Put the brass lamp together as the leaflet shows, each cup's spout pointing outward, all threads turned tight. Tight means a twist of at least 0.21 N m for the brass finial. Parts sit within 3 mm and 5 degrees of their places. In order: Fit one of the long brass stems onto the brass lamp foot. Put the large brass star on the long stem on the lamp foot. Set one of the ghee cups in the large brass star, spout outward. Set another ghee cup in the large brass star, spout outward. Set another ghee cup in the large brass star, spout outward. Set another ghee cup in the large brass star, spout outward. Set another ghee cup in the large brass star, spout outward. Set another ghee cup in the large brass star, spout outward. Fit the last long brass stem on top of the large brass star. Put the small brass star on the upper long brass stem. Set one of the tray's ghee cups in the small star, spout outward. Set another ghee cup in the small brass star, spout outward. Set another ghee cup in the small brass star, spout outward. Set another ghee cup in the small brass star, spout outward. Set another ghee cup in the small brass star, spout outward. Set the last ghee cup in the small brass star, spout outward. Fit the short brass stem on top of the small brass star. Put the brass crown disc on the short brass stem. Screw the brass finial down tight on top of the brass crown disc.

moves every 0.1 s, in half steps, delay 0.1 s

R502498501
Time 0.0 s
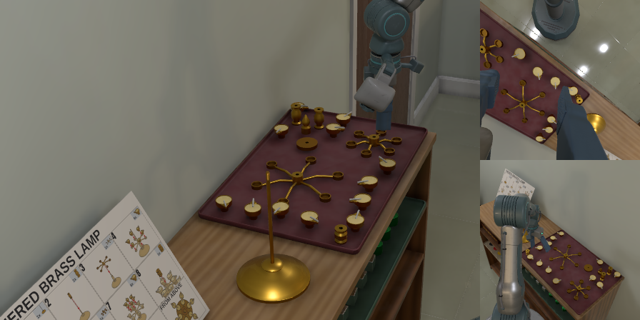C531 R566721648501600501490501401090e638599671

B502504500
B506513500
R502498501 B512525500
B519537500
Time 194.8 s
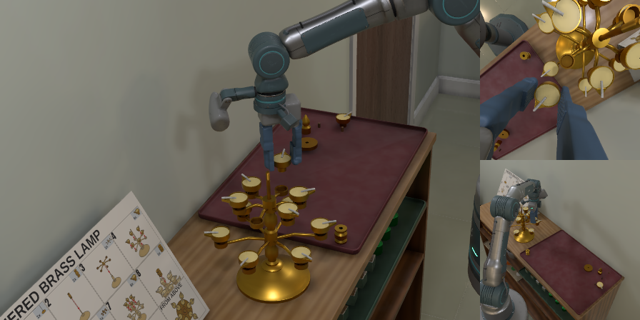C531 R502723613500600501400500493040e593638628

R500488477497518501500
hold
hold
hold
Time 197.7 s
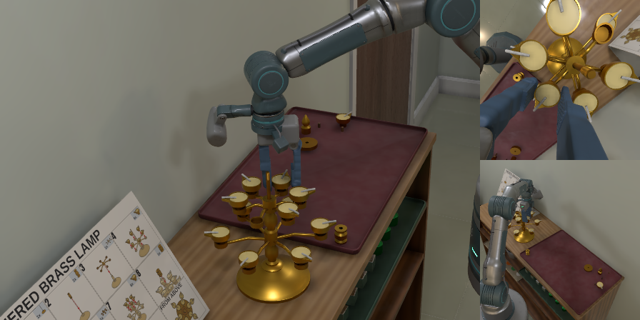C531 R501729605501600501400501500041e591640624

hold
R501498503
hold
hold
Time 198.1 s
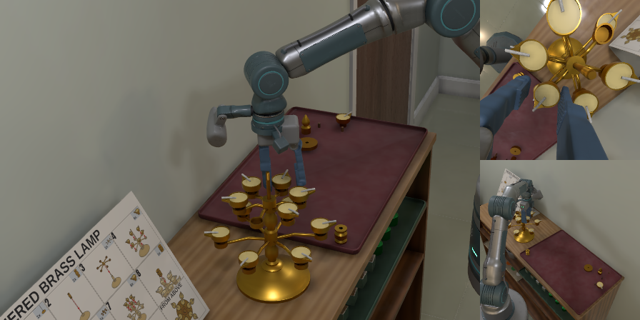C531 R501729605501600502400501500051e591641624

hold
R502472501
R499446502
R500424504
R505422515
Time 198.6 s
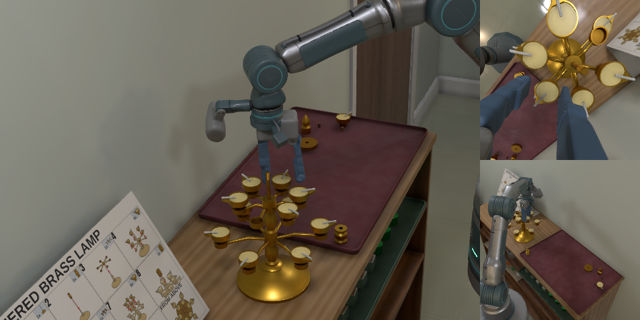C531 R501722605501600502400501500051e592639624

R515450546500504500500
R526488580500508500500
R533516602500510500500
R534522604500510500500
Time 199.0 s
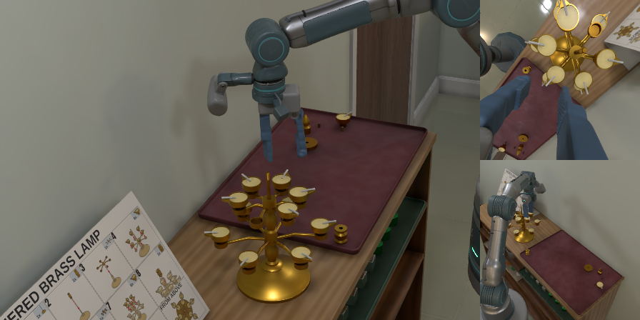C531 R505716619501600501400501504051e598635630

R536526603500510500500
R536526605500510500500
R537526608500510500500
R535528607502510501500
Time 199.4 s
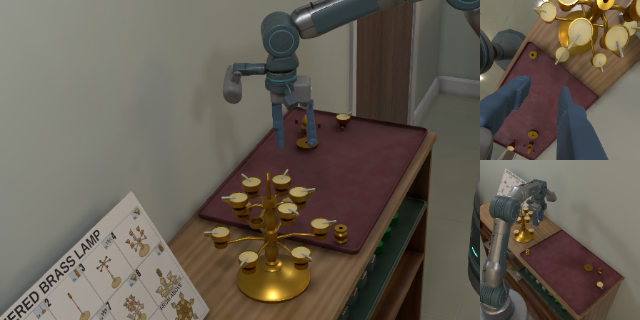C531 R512722640501600500401501511051e603631638

R535528607502510501500
R535528607502510501500
R535528607500510500500
R536528605500510500500
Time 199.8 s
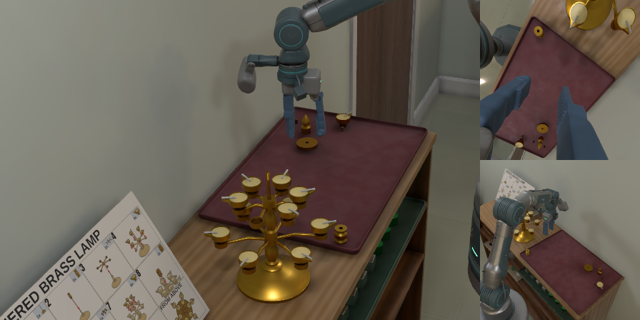C531 R518727659500600500402500517051e606629646

R536528605503510499500
R535530607503510499500
R535530607502510501500
R536530605502510501500
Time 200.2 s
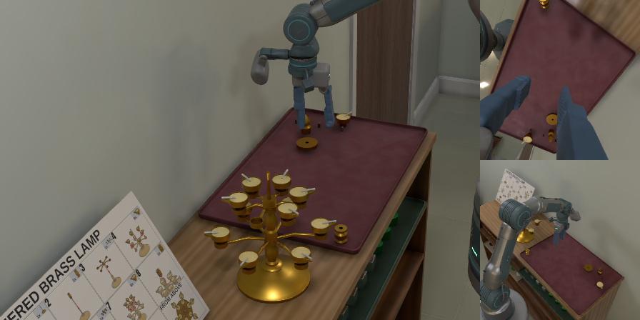C531 R525734681501600500403501524051e607630655

R538528606502508501500
R536528605502508501500
R536528605502510501500
R534528604503510499500
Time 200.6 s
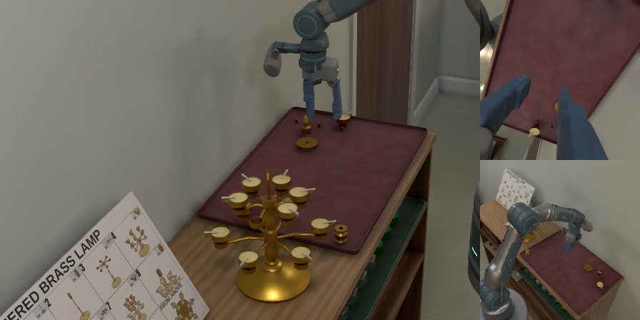C531 R533740703500600500405500530051e607632665

R534528604503510499500
R536528605502510501500
R536528605502510501500
R536530603502510501500
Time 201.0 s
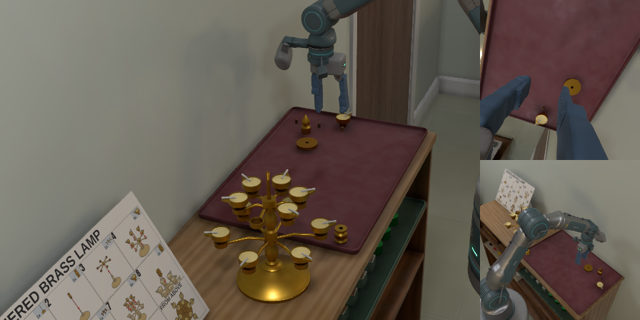C531 R540747725500600500407500537051e606637676

R535532602502510501500
R535534601502510501500
R532538597502510501500
R529542588503508499500
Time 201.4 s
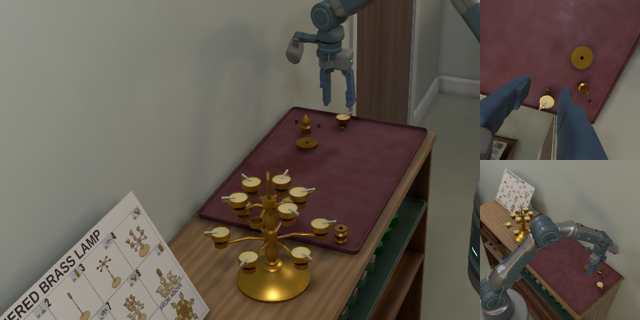C531 R547754746500600499410500544051e606645689

R521542563503506499500
R514536537
R508520514502502501500
hold
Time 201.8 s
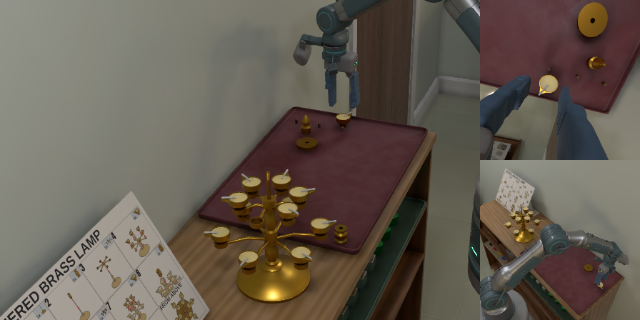C531 R551763758500600500412500547051e605651696

R501496498
hold
hold
hold
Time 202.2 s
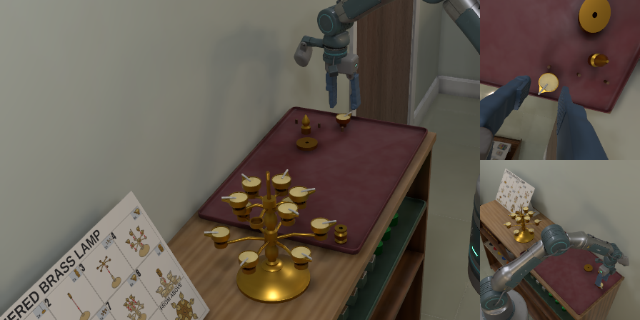C531 R551763758500600500412500547051e605651696

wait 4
R502496494
hold
hold
R501496496
